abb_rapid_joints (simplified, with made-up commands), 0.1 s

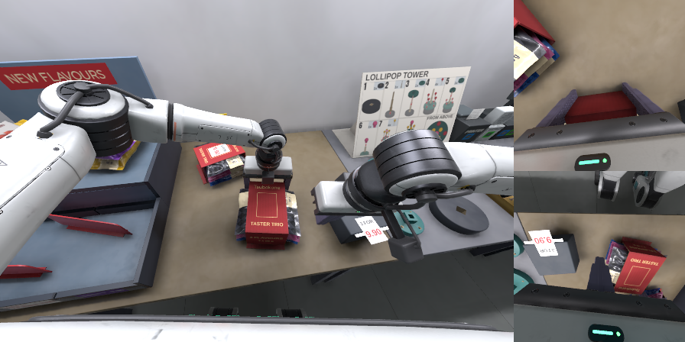R joints 83 51 -83 141 -103 91 -93, 336 -155 886, 21 6 -98, -3 100 6, 0. L joints 92 3 -112 77 -88 67 73, 485 -26 777, 8 -1 -100, -2 -100 0, 109. Torso joints 314. Base. Camera 148 1 1279, 65 1 -76, 1 -100 0
T_ROB_R: MoveAbsJ [82.9,51.0,-82.5,140.7,-103.2,90.9,-92.6], v10, fine, tool0;
T_ROB_R: g_MoveTo 0.0;
T_ROB_L: MoveAbsJ [92.0,2.7,-112.4,77.1,-87.5,67.2,73.0], v10, fine, tool0;
T_ROB_L: g_MoveTo 109.4;
Set_torso [313.7];
Set_base [0.0,0.0,0.0];

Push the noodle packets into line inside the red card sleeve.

T_ROB_R: MoveAbsJ [80.0,50.2,-84.5,140.5,-107.8,89.4,-89.3], v150, fine, tool0;
T_ROB_L: MoveAbsJ [92.1,2.7,-112.4,77.2,-87.6,67.1,73.3], v10, fine, tool0;
T_ROB_L: g_MoveTo 105.6;
